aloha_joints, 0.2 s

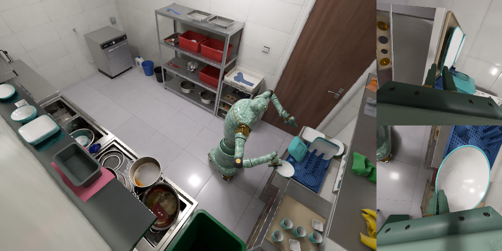R joints 64 77 -39 120 117 -100 137, 476 -351 988, 35 19 -92, 85 34 40, 2. L joints 67 78 -84 109 7 -28 3, 584 397 865, 88 -10 -46, 46 -5 89, 16. Torso joints 254. Base. Camera 167 -1424 2499, -32 56 -76, 87 50 1
[1.168, 1.360, -1.458, 1.895, 0.127, -0.497, 0.049, 0.14, 1.115, 1.352, -0.680, 2.096, 2.039, -1.739, 2.398, 0.02, 0.254, 0.000, 0.000, 0.000]

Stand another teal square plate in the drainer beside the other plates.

[1.168, 1.351, -1.459, 1.884, 0.129, -0.495, 0.046, 0.14, 1.117, 1.342, -0.682, 2.088, 2.035, -1.743, 2.398, 0.00, 0.254, -0.018, -0.003, -0.002]
